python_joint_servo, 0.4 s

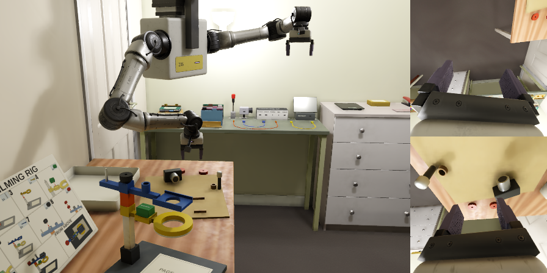R joints 17 51 -65 125 49 -77 115, 244 -188 161, -16 19 -97, -77 -64 0, 68. L joints 103 53 -87 101 -79 97 -26, 522 280 592, 4 -7 -100, -97 -25 -2, 94. Torso joints 735. Base. Camera 1199 -1383 691, -57 77 -28, 81 59 0
right.servo_j([0.295, 0.891, -1.136, 2.174, 0.854, -1.348, 2.002])
right.gripper.move(0.068)
left.servo_j([1.803, 0.918, -1.521, 1.758, -1.375, 1.696, -0.452])
left.gripper.move(0.094)
torso.move(0.735)
base.move(0.000, 0.000, 0.000)

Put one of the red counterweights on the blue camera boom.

right.servo_j([0.257, 0.651, -1.238, 2.078, 0.699, -1.370, 2.110])
left.servo_j([1.802, 0.918, -1.521, 1.759, -1.375, 1.695, -0.452])
